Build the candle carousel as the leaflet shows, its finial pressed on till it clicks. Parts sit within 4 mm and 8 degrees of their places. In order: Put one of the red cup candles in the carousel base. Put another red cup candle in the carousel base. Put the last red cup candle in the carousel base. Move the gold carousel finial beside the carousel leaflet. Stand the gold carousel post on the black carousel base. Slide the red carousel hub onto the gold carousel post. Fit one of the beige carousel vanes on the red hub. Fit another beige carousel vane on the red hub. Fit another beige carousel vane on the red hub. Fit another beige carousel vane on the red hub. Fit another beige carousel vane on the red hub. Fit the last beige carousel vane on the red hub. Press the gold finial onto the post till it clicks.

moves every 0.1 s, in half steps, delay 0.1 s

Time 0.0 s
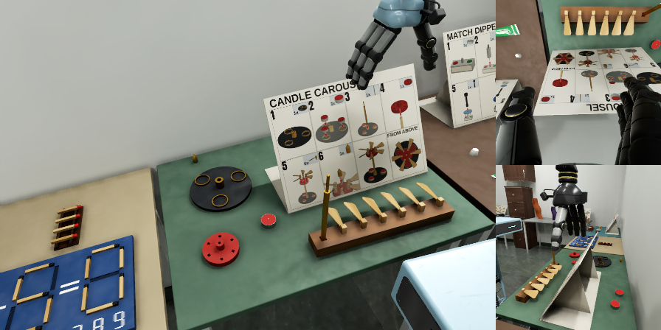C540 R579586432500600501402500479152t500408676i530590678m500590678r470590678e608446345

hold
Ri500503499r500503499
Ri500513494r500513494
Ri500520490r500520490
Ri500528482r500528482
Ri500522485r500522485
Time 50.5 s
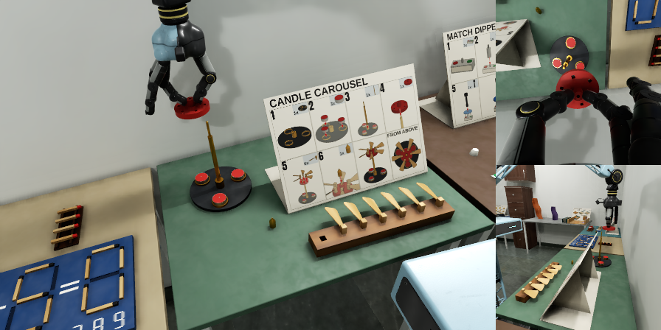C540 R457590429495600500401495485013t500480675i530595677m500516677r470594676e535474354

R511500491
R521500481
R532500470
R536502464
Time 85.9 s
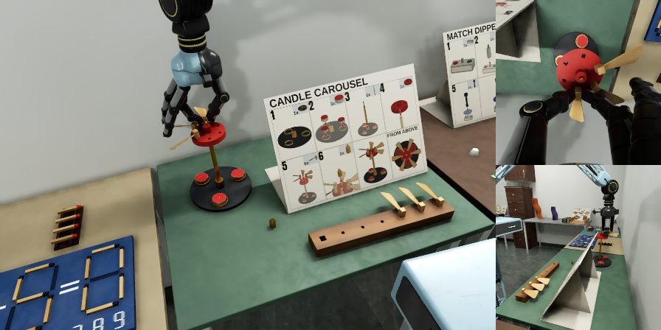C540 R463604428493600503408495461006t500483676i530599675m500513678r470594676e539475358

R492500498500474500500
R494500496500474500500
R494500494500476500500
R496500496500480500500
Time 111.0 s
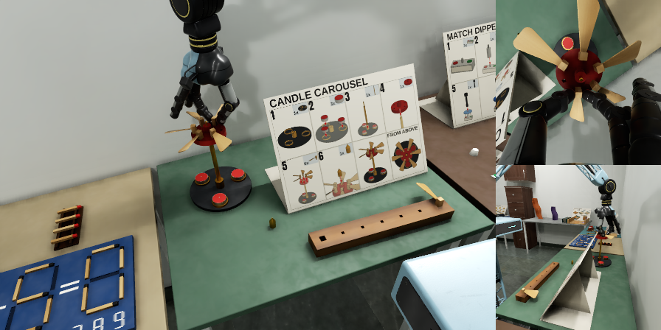C540 R470604428495600505410493544011t500482676i530603673m500516678r470600675e542471357

R502480500t500500499m500499500
R508466495t500498500i500511493m500502500r500512493
R521456489t500497500m500503500r500516489
R552460477500492500500i500514489r500514490
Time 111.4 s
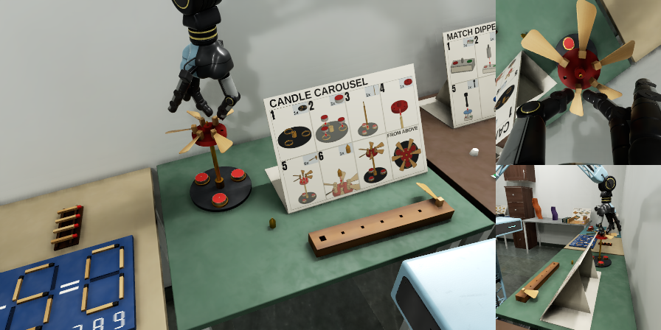C540 R471599427495600506410493544014t500480675i530609670m500518678r470609670e544469356

R585472461500484500500r500511491e556444463
R609488451498478500500i500507494r500511491
R619502447498474500500i500506495
R623514451498472498500r500505496
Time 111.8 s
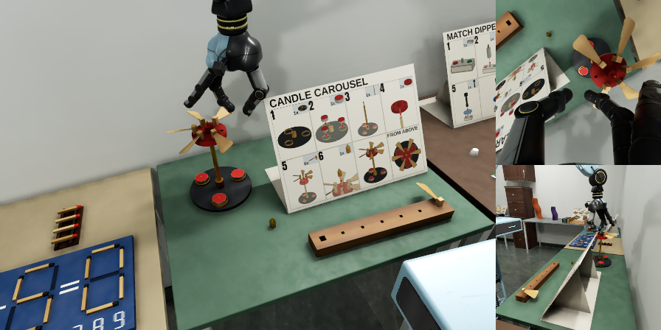C540 R490595419494600505405493532020t500477676i530616665m500521678r470621660e555458348

R625522454498470498500r500502498
R623528453496470500500i500505496
R625532458496470500500i500505496
R623536459496470498500i500505496r500503497
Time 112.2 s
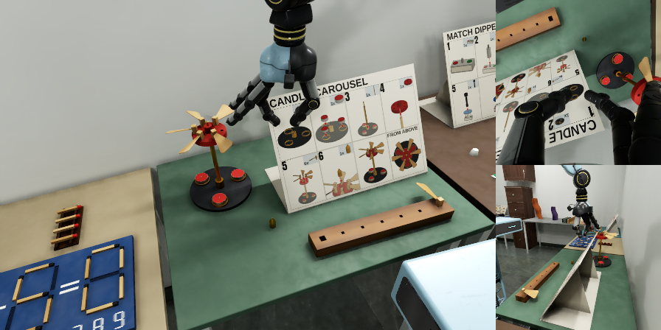C540 R520601407493600503400493507020t500477676i530620661m500521678r470622659e575448343

R621542461498470498500i500504496r500503497
R620544463498470500500i500503497
R622546465498470500500
R622550469498476498500
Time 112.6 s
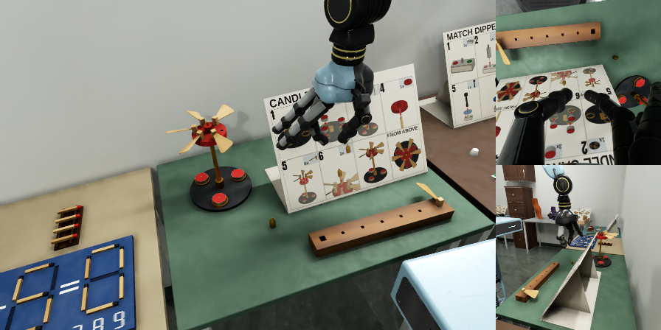C540 R547610398493600501402493484020t500477676i530624657m500521678r470622659e587446343

R618552469498482498500
R618556471498488498500
R620558473
R618560475500500500500
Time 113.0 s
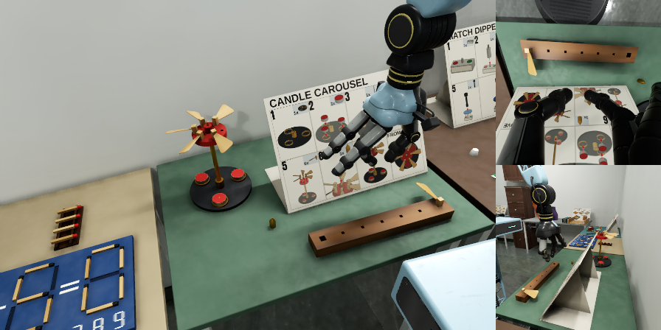C540 R569621392494600499404494474020t500477676i530624657m500521678r470622659e596447347

R618562477
R609562481
R597560484
R575548487
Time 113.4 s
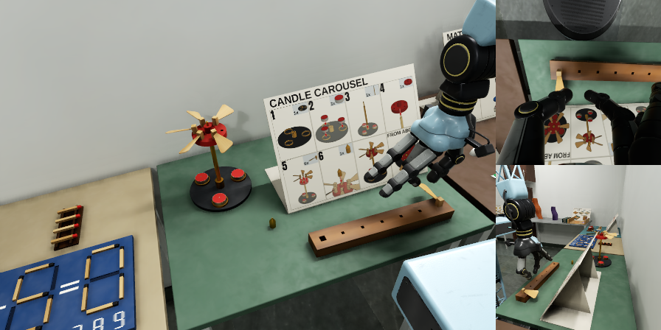C540 R596636387493600499404493474020t500477676i530624657m500521678r470622659e612455360

R549534493
R524518497
R508506500
hold
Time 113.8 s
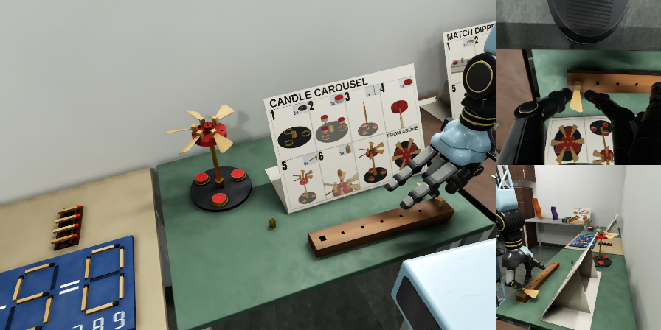C540 R603641386493600499404493474020t500477676i530624657m500521678r470622659e617459364

hold
hold
hold
hold
hold
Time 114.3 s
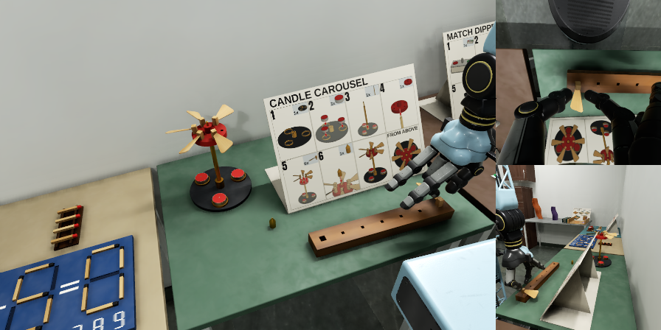C540 R603641386494600499403494475020t500477676i530624657m500521678r470622659e616459364

hold
R498506500
R498514498
R498522498
R498524498t500501500m500499500r500503498
R498522500t500504500m500495500
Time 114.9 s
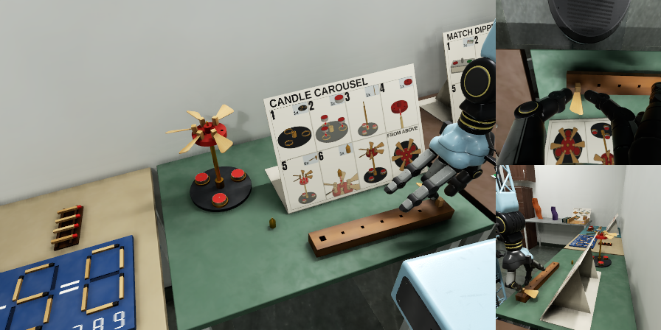C540 R603643386494600499403494475020t500477676i530624657m500521678r470622659e615461367

R498518500
R500512500t500504500m500495500
R500506500t500504500m500495500
Rt500504500m500495500
